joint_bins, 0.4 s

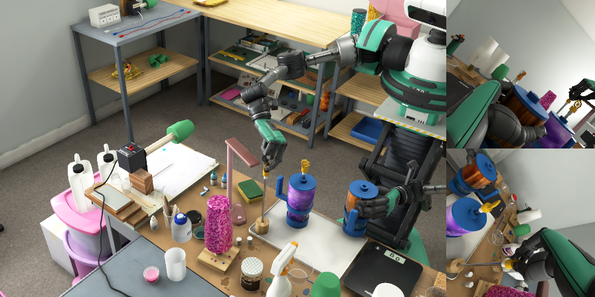R joints 76 47 -62 67 108 -64 -86, 644 -238 276, 45 6 -89, 4 100 8, 0, tips 15 40 124, 24 52 126, 6 52 125, -10 43 56, -22 42 51. L joints 40 41 -90 103 105 55 20, 464 -7 155, 50 -86 -5, -85 -48 -23, 69, tips 37 -6 123, 21 -92 124, 3 -88 125, -14 -85 122, -27 -85 109. Torso joints 286. Base. Camera 1502 286 1051, -63 -51 -58, -63 78 0

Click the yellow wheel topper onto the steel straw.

146 131 122 148 125 124 156 0 128 128 128 128 128 128 128 128 128 128 128 128 128 128 128 128 128 128 129 128 128 127 145 128 128 128 128 128 128 128 128 128 128 128 128 129 127 128 127 128 128 128
